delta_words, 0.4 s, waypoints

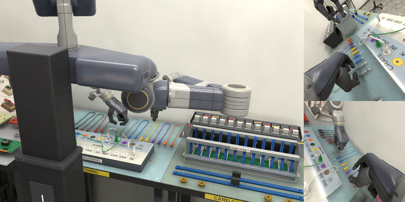R 14 622 1292, -17 99 -3, -21 -1 98, 11, tips 15 28 124, 15 65 125, 6 44 74, -10 40 66, -22 39 59. L -151 734 1419, 0 100 0, -95 0 32, 6, tips 17 -32 106, 18 -61 108, 6 -44 74, -10 -41 66, -21 -39 60. Base. Camera 787, 0 39 92, 100 -1 0

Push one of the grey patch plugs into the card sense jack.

R right 4 up 2 away 7 tipnear 1 cw 2 open 1t500500500i500501500m500499501r501500500l500499499 L right 0 open 1t500500500i500499501m500500500r500500499l500500500 B500500500
